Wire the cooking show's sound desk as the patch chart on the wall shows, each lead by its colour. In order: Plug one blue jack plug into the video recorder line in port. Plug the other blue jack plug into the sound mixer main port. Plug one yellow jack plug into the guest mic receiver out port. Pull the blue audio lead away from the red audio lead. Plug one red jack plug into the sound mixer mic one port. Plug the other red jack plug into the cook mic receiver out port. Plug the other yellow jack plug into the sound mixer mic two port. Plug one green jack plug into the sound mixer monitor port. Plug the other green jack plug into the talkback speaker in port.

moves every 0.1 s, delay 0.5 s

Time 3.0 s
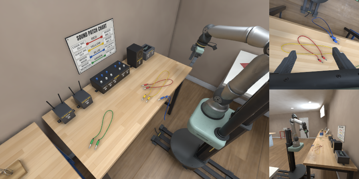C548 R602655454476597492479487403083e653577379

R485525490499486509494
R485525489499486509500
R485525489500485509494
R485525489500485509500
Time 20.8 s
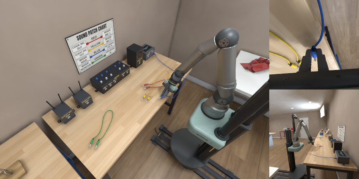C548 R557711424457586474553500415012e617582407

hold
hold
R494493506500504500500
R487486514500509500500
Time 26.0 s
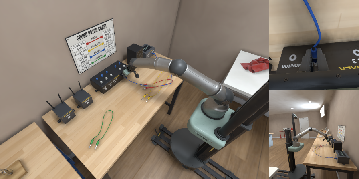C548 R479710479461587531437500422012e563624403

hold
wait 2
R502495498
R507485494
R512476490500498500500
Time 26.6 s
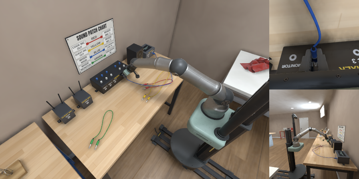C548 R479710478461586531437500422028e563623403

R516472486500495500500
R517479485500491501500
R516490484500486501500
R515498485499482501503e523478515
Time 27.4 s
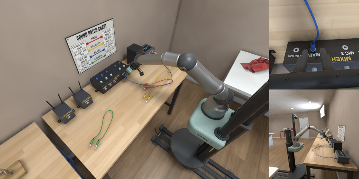C548 R487699471456586527446499416028e574608402

R514500485499481501500
R515501485500482501503
R515501484500482502500
R515502484499481502500
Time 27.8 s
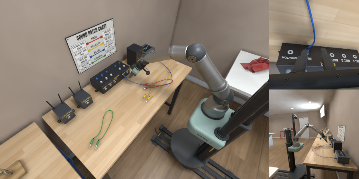C548 R492699465450585515468498405031e582602408

R515503485499481501500
R516504484500481501500
R516505484500482501500
R516505485499482501500
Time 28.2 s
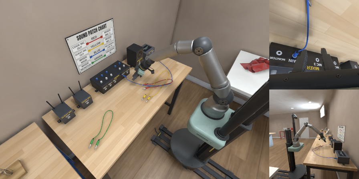C548 R499699458446584500497498400031e591597416

R515506485499481501500
R516507484499481501500e501501506
R516507484500482501500
R516507485500482501500
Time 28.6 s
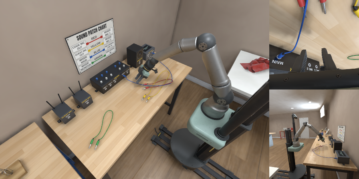C548 R507700450446583482529498404034e598595423

R517507486499482501500
R517507485499482501500
R517506485500482502500
R514505487500484501500
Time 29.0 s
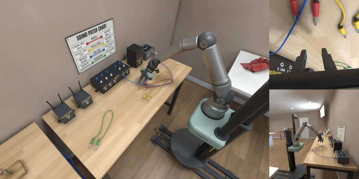C548 R514703444452581467555498416034e599595426

R511504491500488500500
R507503495500493500500
R503501498
hold
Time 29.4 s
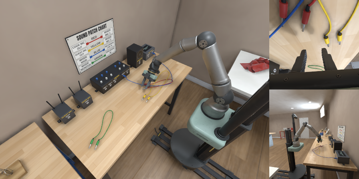C548 R522706437462580454576499435034e599596429

hold
hold
hold
hold
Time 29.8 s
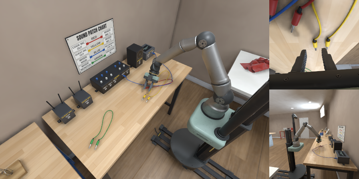C548 R526707434468580449585500447034e599597429

R499500500
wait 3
R497509495500499501500
R494517490
R493519488500499500500
R493517488
R494515490
R495512492
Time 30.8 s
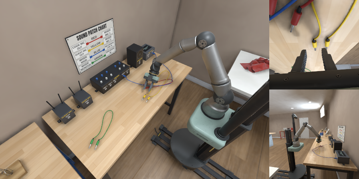C548 R525708433468580449585500447034e598598430

R498507496
R499502499
hold
R500500500500500500466
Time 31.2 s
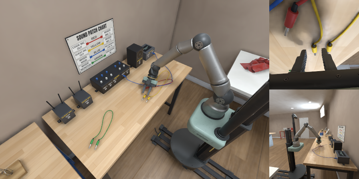C548 R522716428469580448586500449034e594602432

hold
hold
hold
R500498500
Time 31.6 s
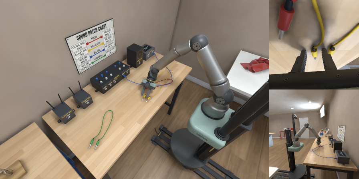C548 R521718426469580448586501449034e593603432

R500492500
R499485500
R496480498
R494478497
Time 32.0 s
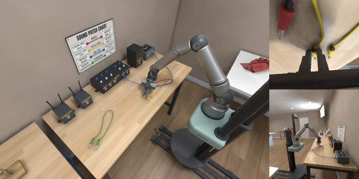C548 R521718426469580448586501449012e593603432

R493480497e502493488
R493485497
R495492498
R499497500
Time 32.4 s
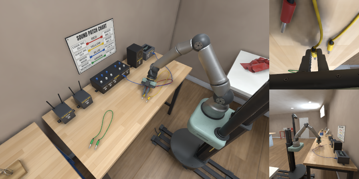C548 R521712426469580449586501449012e595600429

hold
hold
hold
hold
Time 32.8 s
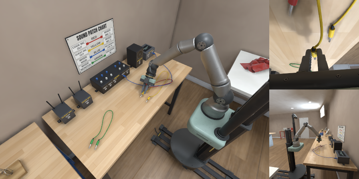C548 R518706425469580449586501449012e596597426

R494500493498504499500
R487499484496508498500
R480498476494511498500
R476498472493514498500
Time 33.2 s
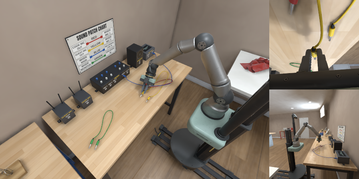C548 R518706425469580448586501449012e596597426

R474497469492515497500
R474497469492516497500
R473496469492516498500
R473496469492516498500
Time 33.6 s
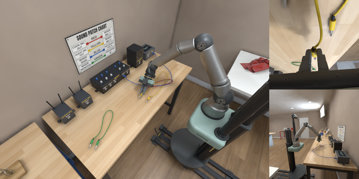C548 R514705420466578448581497442012e595597425

R473496469492516497500
R473496469492515497500e490502485
R473495469492515497500
R473495469492516498500
